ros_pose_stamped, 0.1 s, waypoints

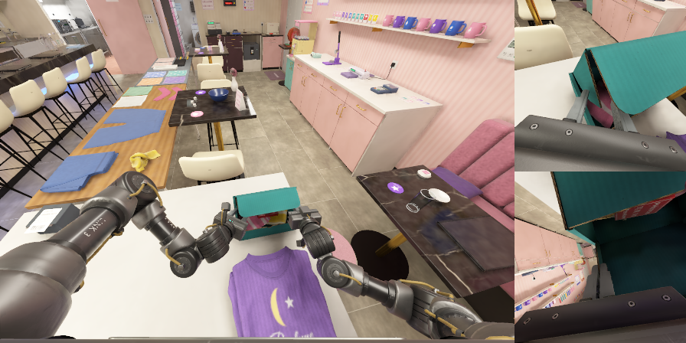R 543 -157 155, 93 16 -34, -15 99 5, 2. L 494 67 157, 79 -28 -54, -39 -92 -9, 41. Base. Head 0 45. Camera 131 0 757, 71 0 -71, 0 -100 0
right_pose: {position: {x: 0.5428, y: -0.1567, z: 0.1552}, orientation: {x: -0.048, y: 0.818, z: 0.062, w: 0.570}}
right_gripper: {position: 0.0021}
left_pose: {position: {x: 0.4935, y: 0.0665, z: 0.1570}, orientation: {x: 0.855, y: -0.196, z: 0.477, w: 0.057}}
left_gripper: {position: 0.0407}
base: {forward: 0.0000, left: 0.0000, turn_left: 0.000}
head: {pan: 0.001, tilt: 0.785}

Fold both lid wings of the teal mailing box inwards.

right_pose: {position: {x: 0.5377, y: -0.1581, z: 0.1452}, orientation: {x: -0.061, y: 0.797, z: 0.068, w: 0.598}}
right_gripper: {position: 0.0000}
left_pose: {position: {x: 0.4895, y: 0.0685, z: 0.1487}, orientation: {x: 0.848, y: -0.202, z: 0.487, w: 0.053}}
left_gripper: {position: 0.0405}
head: {pan: 0.002, tilt: 0.785}
